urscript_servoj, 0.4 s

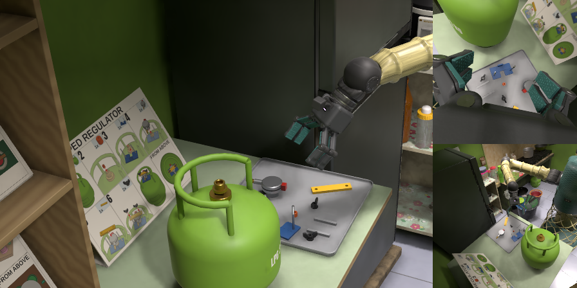R joints 135 70 54 128 98 46 10, 659 -233 222, 47 47 -75, 71 -70 1, 112. Torso joints 492. Camera 131 1133 1167, 41 -74 -53, -89 -45 -7
servoj([2.3631, 1.2210, 0.9364, 2.2292, 1.7146, 0.7988, 0.1734])
rq_move(0)
set_torso([0.492])

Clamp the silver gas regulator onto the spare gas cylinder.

servoj([2.3262, 1.3251, 0.9055, 2.2403, 1.7143, 0.7382, 0.0492])
